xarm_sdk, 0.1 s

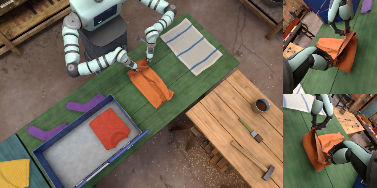R 510 -62 128, -20 0 -98, 86 47 -18, 0, tips 13 39 104, 17 53 104, 3 51 105. L 512 67 129, -20 0 -98, -86 47 18, 0, tips 13 -42 103, 18 -54 105, 4 -45 103. Base. Camera 1024 -416 1470, -23 20 -95, 61 79 2
right.set_servo_cartesian([509.5, -62.4, 128.1, -169.6, -5.5, 117.5])
right.set_gripper_position(3)
right.move_thumb(12.8, 39.1, 104.0)
right.move_index(17.4, 52.7, 104.4)
right.move_middle(3.4, 51.1, 105.2)
left.set_servo_cartesian([512.2, 66.7, 128.5, 169.5, -5.3, -117.5])
left.set_gripper_position(0)
left.move_thumb(12.8, -41.9, 102.7)
left.move_index(18.2, -54.0, 105.0)
left.move_middle(4.0, -44.6, 102.9)
base.move(0.0, 0.0, 0.0)

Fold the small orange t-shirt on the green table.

right.set_servo_cartesian([509.9, -62.6, 126.9, -169.2, -5.5, 117.5])
right.set_gripper_position(0)
right.move_thumb(15.2, 59.1, 94.1)
right.move_index(16.6, 41.5, 100.2)
right.move_middle(3.7, 43.4, 102.1)
left.set_servo_cartesian([513.4, 66.5, 126.9, 169.5, -5.6, -117.4])
left.set_gripper_position(2)
left.move_thumb(15.0, -58.4, 94.0)
left.move_index(16.8, -41.5, 100.7)
left.move_middle(4.1, -43.2, 102.1)
base.move(-0.1, 0.0, 0.0)
